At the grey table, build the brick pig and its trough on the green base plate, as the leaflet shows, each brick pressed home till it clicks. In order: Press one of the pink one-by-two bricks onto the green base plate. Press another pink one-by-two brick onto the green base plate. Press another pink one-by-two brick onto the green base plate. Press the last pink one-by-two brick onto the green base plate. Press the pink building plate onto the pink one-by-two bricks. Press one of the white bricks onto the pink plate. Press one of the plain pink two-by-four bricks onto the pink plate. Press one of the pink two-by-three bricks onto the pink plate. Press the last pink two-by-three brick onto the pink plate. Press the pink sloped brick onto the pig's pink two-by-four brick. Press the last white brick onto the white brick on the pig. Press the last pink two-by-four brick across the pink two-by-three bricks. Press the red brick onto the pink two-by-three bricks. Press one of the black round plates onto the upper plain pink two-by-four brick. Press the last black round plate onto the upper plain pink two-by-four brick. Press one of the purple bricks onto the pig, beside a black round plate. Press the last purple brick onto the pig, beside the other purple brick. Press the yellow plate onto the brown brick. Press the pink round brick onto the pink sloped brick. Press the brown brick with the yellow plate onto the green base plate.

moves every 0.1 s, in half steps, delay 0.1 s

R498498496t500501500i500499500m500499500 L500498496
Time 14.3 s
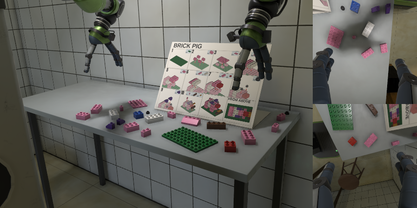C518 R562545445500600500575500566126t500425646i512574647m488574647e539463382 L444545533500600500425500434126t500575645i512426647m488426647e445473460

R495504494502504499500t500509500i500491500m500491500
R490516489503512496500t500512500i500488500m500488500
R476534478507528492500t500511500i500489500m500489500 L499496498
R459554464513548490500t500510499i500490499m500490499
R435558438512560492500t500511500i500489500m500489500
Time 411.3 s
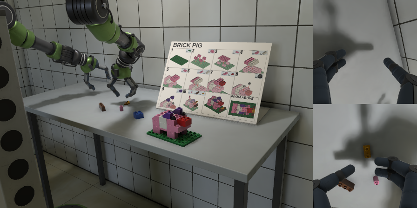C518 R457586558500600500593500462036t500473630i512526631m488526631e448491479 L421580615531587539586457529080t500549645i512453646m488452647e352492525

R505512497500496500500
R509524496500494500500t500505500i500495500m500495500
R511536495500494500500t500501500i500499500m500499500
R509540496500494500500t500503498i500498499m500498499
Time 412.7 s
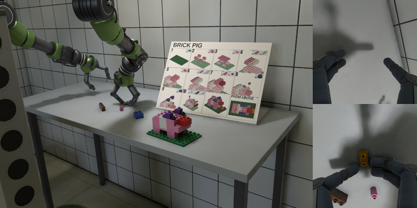C518 R459594558500600500594500466020t500481629i512518631m488518631e451489486 L421580615531587539586457529080t500549645i512453646m488452647e352492525

R498500501t500505500i500495500m500495500
Rt500505500i500495500m500495500
Rt500505500i500495500m500495500
Rt500505500i500495500m500495500
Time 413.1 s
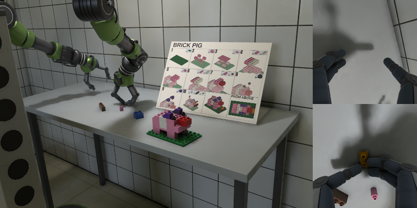C518 R459595558500600500594500466008t500487629i512512631m488512631e451489486 L421580615531587539586457529080t500549645i512453646m488452647e352492525

Rt500499500i500500499m500495500
Ri500500499m500495500
Rt500501499i500497498m500500499
Rt500504499i500496499m500499499
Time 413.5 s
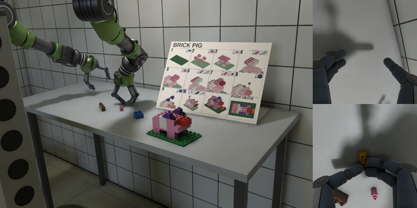C518 R459594558500600500594500466004t500488629i512512631m488506631e451489486 L421580615531587539586457529080t500549645i512453646m488452647e352492525

Rt500507497i500494498m500498498
Rt500507497i500493497
hold
hold
R501488497
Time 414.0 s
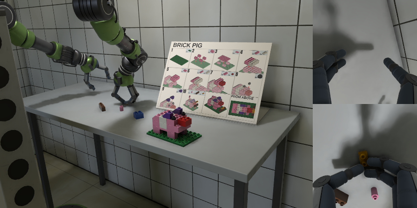C518 R459594558500600500594500466002t500489629i512512632m488505629e451489486 L421580615531587539586457529080t500549645i512453646m488452647e352492525

R498476496500498500500
R483462488500486500500
R463454478500472500500
R436458462500448500500
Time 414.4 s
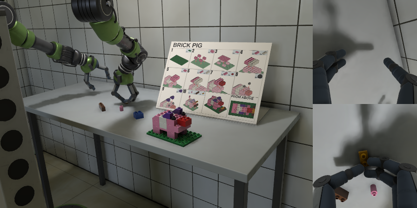C518 R459592558500600500595500468001t500490629i512513632m488505629e450489484 L421580615531587539586457529080t500549645i512453646m488452647e352492525

R416466449501428502500
R407478444501420502500
R413486446501424502500
R429494456500438500500t500505497i500491494
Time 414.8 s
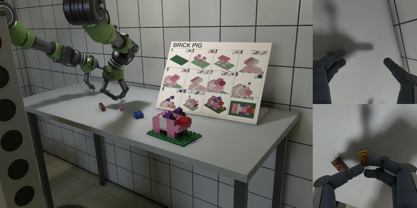C518 R447586551500600500600500501001t500490629i512513632m488505629e445491476 L421580615531587539586457529080t500549645i512453646m488452647e352492525

R444500466498454501500
R463510478498472501500
R477516484
R489514490
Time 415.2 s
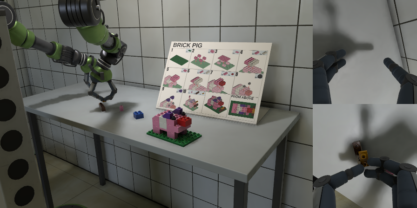C518 R437586545500600500595500530001t500490629i512513632m488505629e443492473 L421580615531587539586457529080t500549645i512453646m488452647e352492526

hold
hold
R499500498
hold
hold
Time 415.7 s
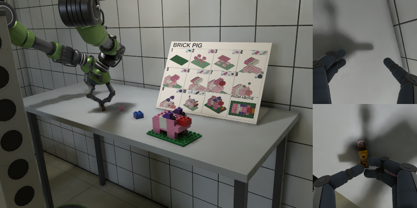C518 R436588544500600500595501532001t500490629i512513632m488505629e443492474 L421580615531587539586457529080t500549645i512453646m488452647e352492526

R496500502500498496500
R495500503500498491500
R495502503500498491500
R498504501499498494500
hold
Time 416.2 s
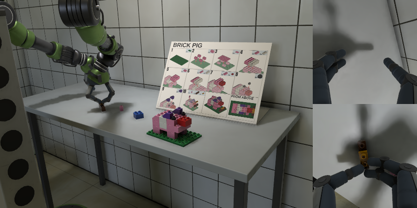C518 R436588544503600500594497533001t500490629i512513632m488505629e443492474 L421580615531587539586457529080t500549645i512453646m488452647e352492526

R499504498
R499504498
hold
hold
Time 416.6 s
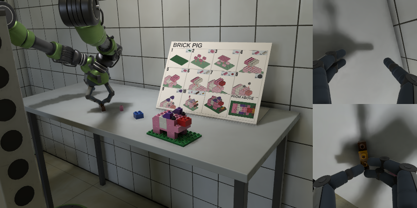C518 R435589544504600499594496533002t500490629i512513632m488505629e443492475 L421580615531587539586457529080t500549645i512453646m488452647e352492526

hold
R500508500497500499500
R500514500
R500518500
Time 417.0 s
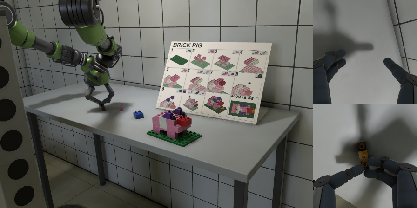C518 R435589544504600499594497533002t500490629i512513632m488505629e443491475 L421580615531587539586457529080t500549645i512453646m488452647e352492526

R501516497
R501516497
Rt500504499i500491496
Rt500505498i500492497
